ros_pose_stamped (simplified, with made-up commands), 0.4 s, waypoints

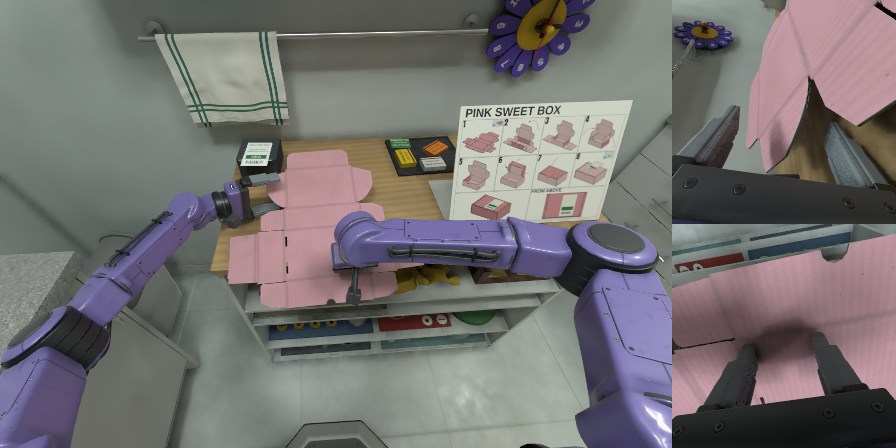R 489 -59 862, 34 1 -94, -5 100 0, 60. L 696 131 911, 44 -88 -17, -8 15 -98, 90. Base. Camera 127 -4 1440, 65 -4 -76, -5 -100 0
right_pose: {position: {x: 0.4894, y: -0.0593, z: 0.8617}, orientation: {x: -0.024, y: 0.984, z: 0.003, w: 0.175}}
right_gripper: {position: 0.0599}
left_pose: {position: {x: 0.6965, y: 0.1311, z: 0.9107}, orientation: {x: -0.177, y: 0.745, z: -0.626, w: 0.148}}
left_gripper: {position: 0.0899}
base: {forward: 0.0000, left: 0.0000, turn_left: 0.000}

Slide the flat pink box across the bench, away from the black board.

right_pose: {position: {x: 0.5103, y: -0.0588, z: 0.8820}, orientation: {x: -0.022, y: 0.963, z: 0.009, w: 0.269}}
right_gripper: {position: 0.0600}
left_pose: {position: {x: 0.7046, y: 0.0947, z: 0.9115}, orientation: {x: -0.177, y: 0.745, z: -0.626, w: 0.148}}
